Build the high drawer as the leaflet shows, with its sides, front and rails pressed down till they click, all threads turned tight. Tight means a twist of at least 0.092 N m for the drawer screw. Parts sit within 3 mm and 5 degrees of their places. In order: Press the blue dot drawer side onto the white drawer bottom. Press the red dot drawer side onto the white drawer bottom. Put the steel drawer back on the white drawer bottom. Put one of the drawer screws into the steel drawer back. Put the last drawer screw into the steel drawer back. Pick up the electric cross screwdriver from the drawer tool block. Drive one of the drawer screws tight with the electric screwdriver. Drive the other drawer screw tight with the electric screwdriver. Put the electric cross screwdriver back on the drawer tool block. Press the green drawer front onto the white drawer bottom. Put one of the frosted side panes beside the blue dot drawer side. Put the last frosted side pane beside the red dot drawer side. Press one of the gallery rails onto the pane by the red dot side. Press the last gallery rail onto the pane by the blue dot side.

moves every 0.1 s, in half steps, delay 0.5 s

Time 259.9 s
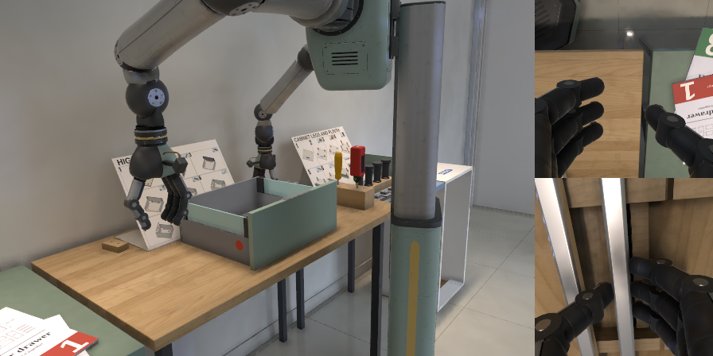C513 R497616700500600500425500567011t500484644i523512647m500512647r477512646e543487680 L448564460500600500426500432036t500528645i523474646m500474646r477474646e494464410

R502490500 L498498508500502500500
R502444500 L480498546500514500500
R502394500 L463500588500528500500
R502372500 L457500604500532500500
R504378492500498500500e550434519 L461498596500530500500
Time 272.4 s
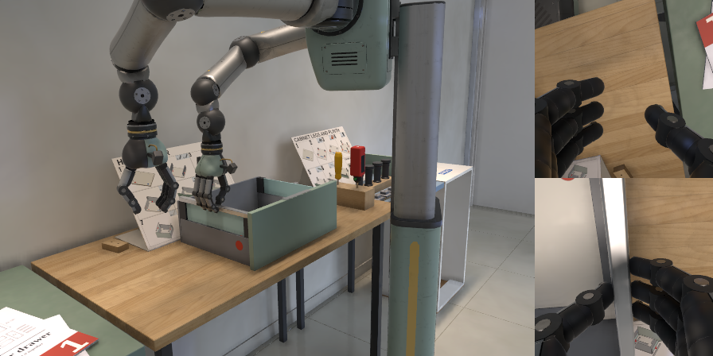C513 R461587555497600497435496424012t500484644i523513647m500512647r477512647e486482619 L437564485500600500411500454036t500528645i523474646m500474646r477474646e471463426

Rt500500499i500501499m500501499r500501499
Rt500499499i500501499m500501499r500501499
Rt500496500i500504500m500504500r500504500
Rt500496500i500504500m500504500r500504500
hold
Ri500503500m500504500r500504500
Rt500500501
Rm500502500r500502500
Rt500500501
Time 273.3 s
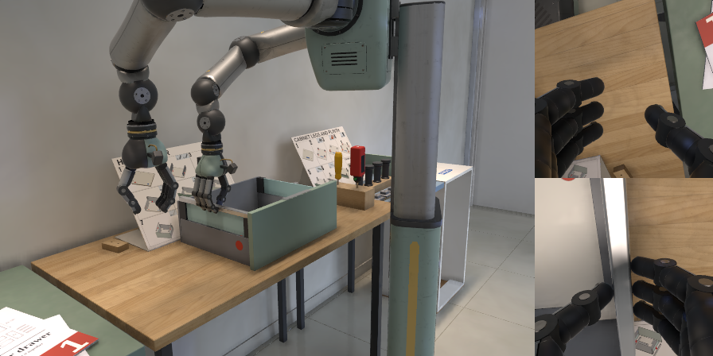C513 R462588555497600497435496424019t500480644i523517646m500516647r477516646e486482619 L437564485500600500411500454036t500528645i523474646m500474646r477474646e471463426

hold
hold
R502472500t500501500m500499500r500499500
R502444502t500505498i500498499m500497499r500498499
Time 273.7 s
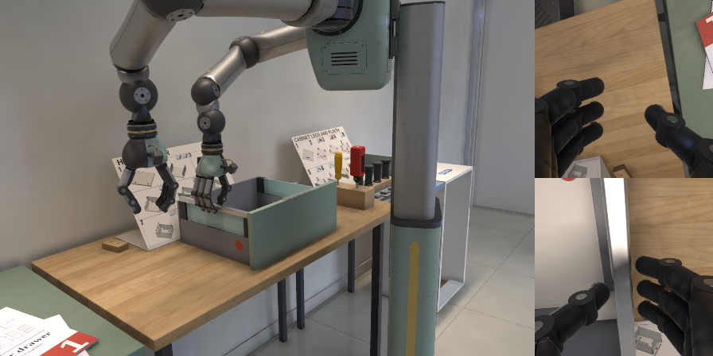C513 R462587555497600497435496424024t500479645i523520646m500520647r477520646e486482619 L437564485500600500411500454036t500528645i523474646m500474646r477474646e471463426

R502434502t500501500i500499500m500499500r500499500
R504440502
R504464502
hold
R504498500
hold
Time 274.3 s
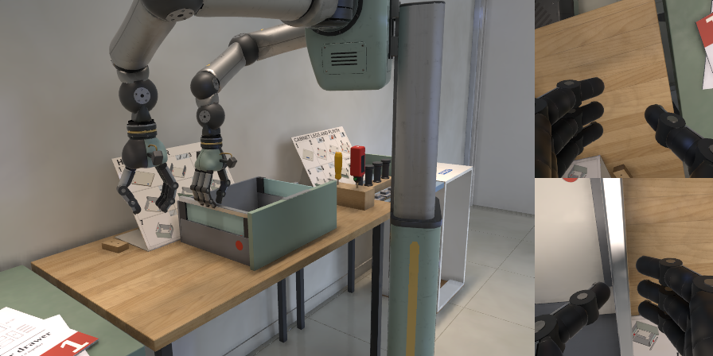C513 R461580555497600497435496424021t500480644i523519646m500519646r477519646e485477621 L437564485500600500411500454036t500528645i523474646m500474646r477474646e471463426

B499500499
B494497489
B485492472
B476488455
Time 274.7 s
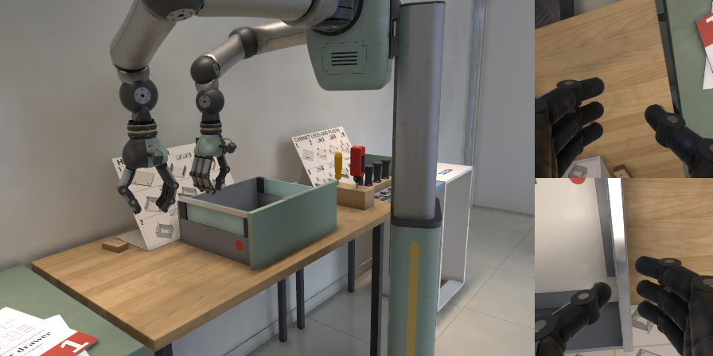C513 R461574555497600497435496424022t500480645i523519646m500519647r477519646e485475622 L437564485500600500411500454036t500528645i523474646m500474646r477474646e471463426

B470486446
B470486446
B476488457
B485493473
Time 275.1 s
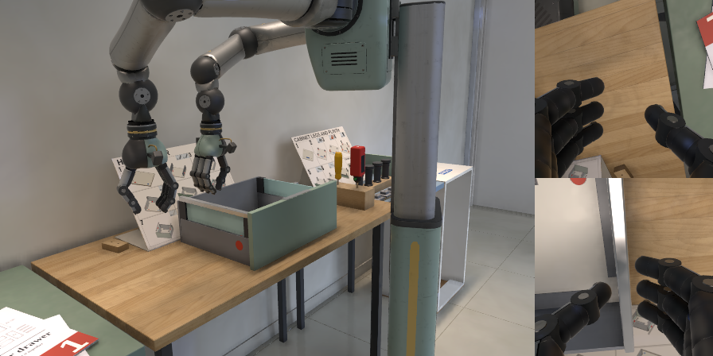C513 R463574557498600497433496426022t500480645i523519646m500519647r477519646e491475625 L437565487500600500410500456036t500528645i523474646m500474646r477474646e470463431

hold
hold
hold
hold
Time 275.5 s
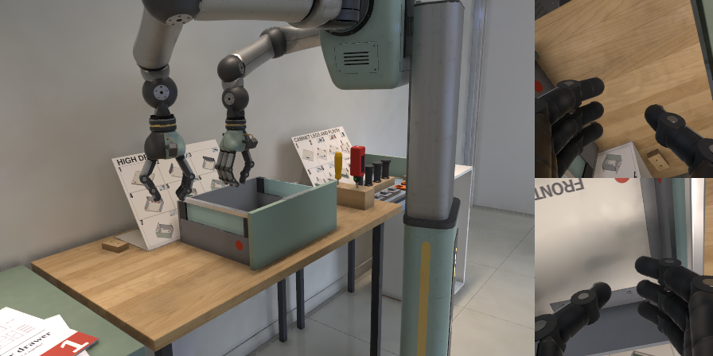C513 R482573576496600497423495437022t500480645i523519646m500519647r477519646e519475638 L446563511499600500404499471036t500528645i523474646m500474646r477474646e468463448

hold
hold
hold
hold
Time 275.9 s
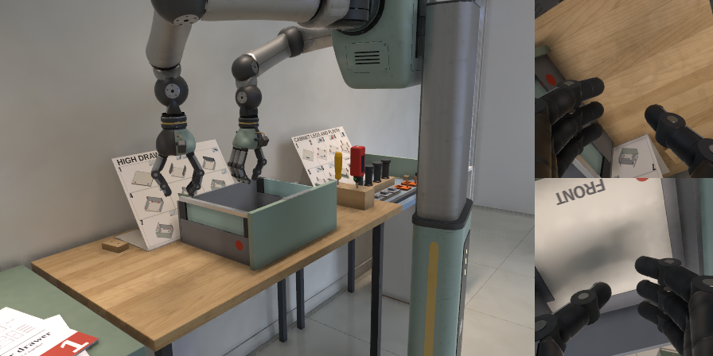C513 R484574577497600498421496439022t500480645i523519646m500519647r477519646e521475638 L446565513500600500404500473036t500528645i523474646m500474646r477474646e468463450

hold
hold
R511504551500516500500
R520508602500534500500
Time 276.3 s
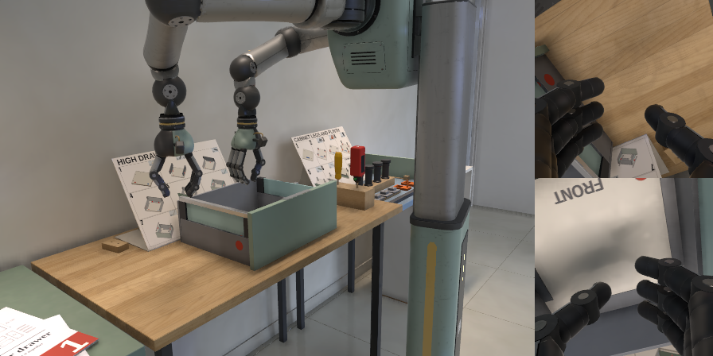C513 R485573578497600498421496439022t500480645i523519646m500519647r477519646e521475638 L447564514500600500404500473036t500528645i523474646m500474646r477474646e468463450

R523512624500542500500
R523512622500542498500e556500576
R522512620502540498500
R519510617502540500500
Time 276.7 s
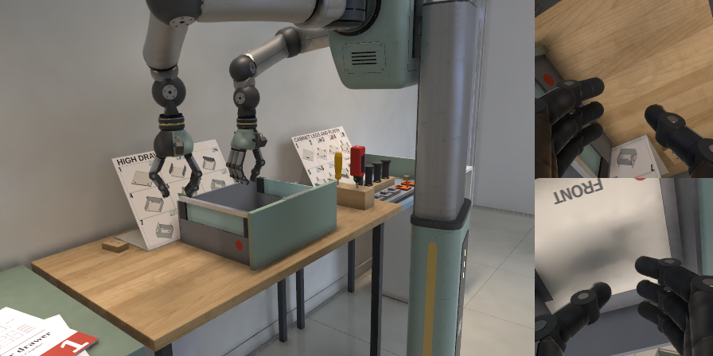C513 R485574578497600498420496440022t500480645i523519646m500519647r477519646e523475641 L446564513500600500404500473036t500528645i523474646m500474646r477474646e468463450

R519512613500540500500
R519512617500540498500
R522512618502540498500e555494543
R523512622502540498500
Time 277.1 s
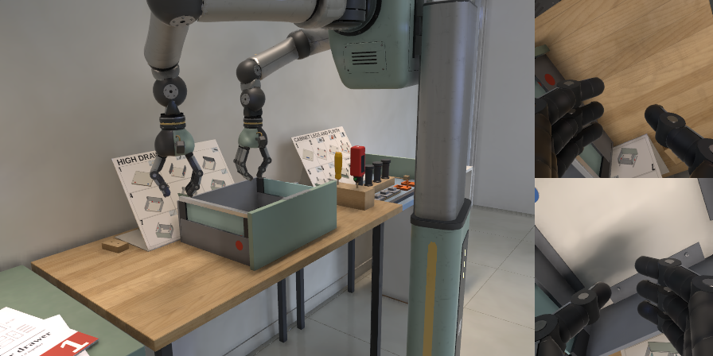C513 R489577605497600499406497467022t500480645i523519646m500519647r477519646e536476659 L447564514500600500404500473036t500528645i523474646m500474646r477474646e468463450

R520512619500540500500
R521512614500540500500
R521512616500540498500
R519512617500540498500e534502515
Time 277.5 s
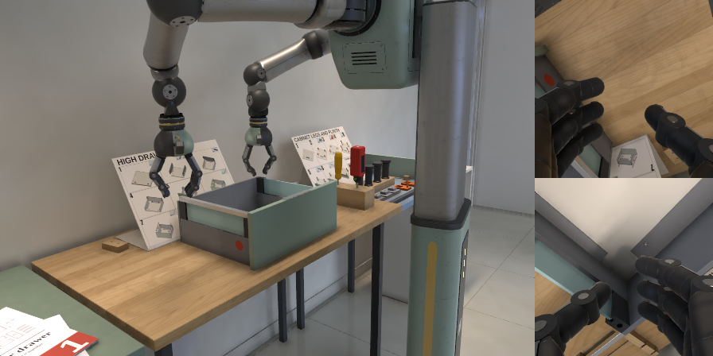C513 R493580630498600500400498497022t500480645i523519646m500519647r477519646e550476671 L447564513500600500404500473036t500528645i523474646m500474646r477474646e468463449

R519512617500540500500e523500511
R521512616500540500500e518502508
R520516610500538498500
R519524604500536498500
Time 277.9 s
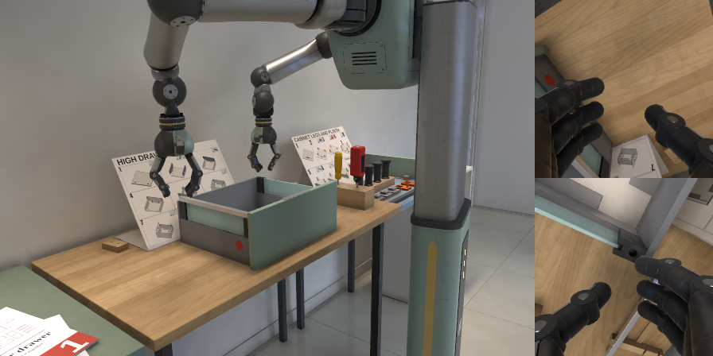C513 R498583656500600500404500527022t500480645i523519646m500519647r477519646e561477677 L447564514500600500404500473036t500528645i523474646m500474646r477474646e468463449

R513550567500524500500
R506568527
R503554505502502500500
R502526500
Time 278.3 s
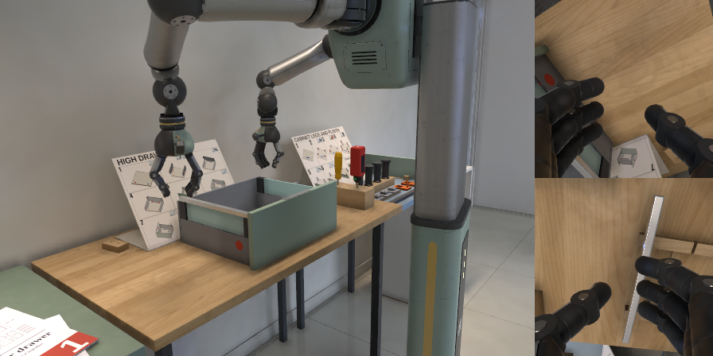C513 R502586681501600500416501555022t500480645i523519646m500519647r477519646e566477679 L447564514500600500404500473036t500528645i523474646m500474646r477474646e468463449

R502508500
R502502500
hold
hold
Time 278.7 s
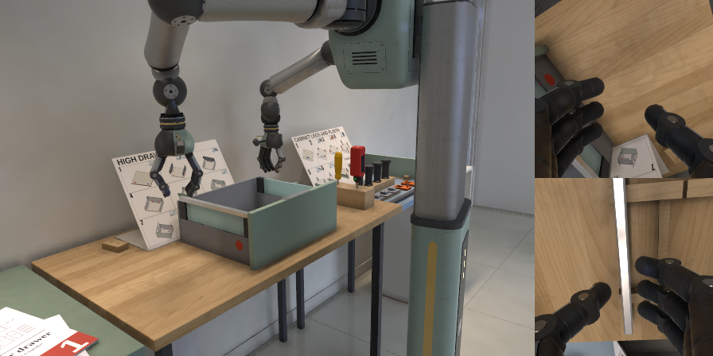C513 R504597694502600499425502566022t500480645i523519646m500519647r477519646e562485676 L447564514500600500404500473036t500528645i523474646m500474646r477474646e468463449

R505526497500502502500
R507554494501502504500
R505558495
R502546498
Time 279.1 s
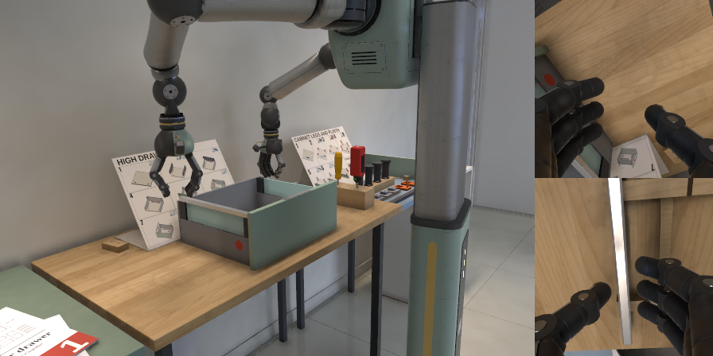C513 R504599694502600500425502567022t500480645i523519646m500519647r477519646e562486675 L447564514500600500404500473036t500528645i523474646m500474646r477474646e468463449

R503542497500500502500
R503536497
R502520500
R502506500
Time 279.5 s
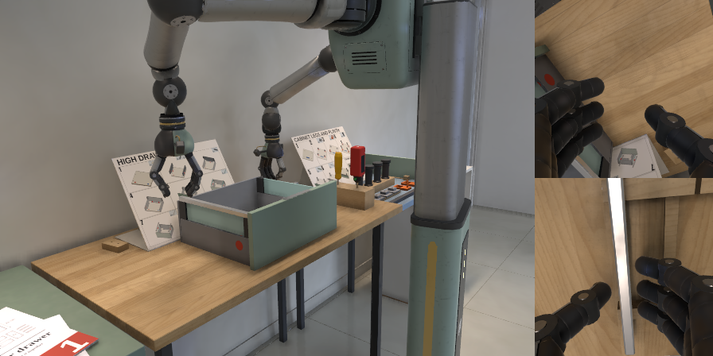C513 R505607693501600500426501567022t500480645i523519646m500519647r477519646e561491673 L447564514500600500404500473036t500528645i523474646m500474646r477474646e468463449

hold
hold
Rt500501500i500499500m500498500r500499500
Rt500505500i500496500m500495500r500495500
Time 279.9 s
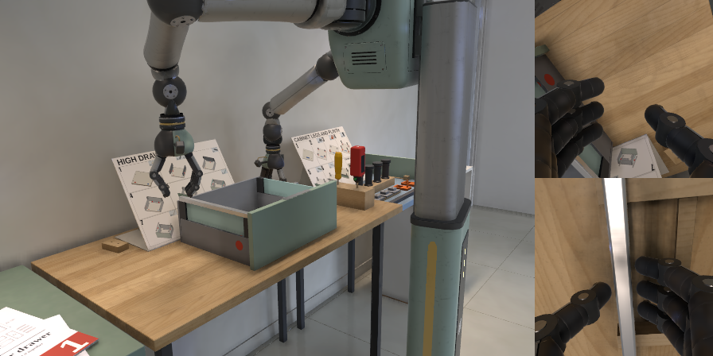C513 R504616693500600500426500567022t500480645i523519646m500519647r477519646e558497669 L447564514500600500404500473036t500528645i523474646m500474646r477474646e468463449

Rm500495500
Ri500496500m500495500r500495500
Rt500505500i500496500m500495500r500495500
Rt500499500i500495500m500499500r500499500
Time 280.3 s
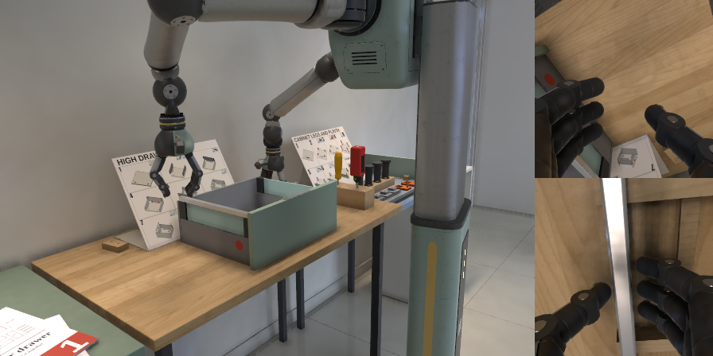C513 R505616693500600500426500567022t500480645i523519646m500519647r477519646e558497669 L447564514500600500404500473036t500528645i523474646m500474646r477474646e468463449

Rt500501500i500500501m500499500
Rt500511495i500496498m500494497r500495498
Rt500522490i500491496m500488495r500489496
R502498500t500528484i500486493m500484493r500485493
Rt500526486r500485494
